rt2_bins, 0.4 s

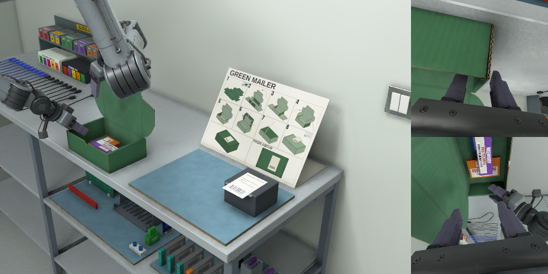R 307 -39 1108, 18 43 -88, -98 14 -14, 62. L 306 107 913, 67 -11 -73, 16 99 0, 40. Base. Camera -709 -1158 1701, 73 51 -47, 57 -82 1

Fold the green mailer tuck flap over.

0 155 101 180 156 114 130 102 131 128 121 128 127 130 254 128 128 128
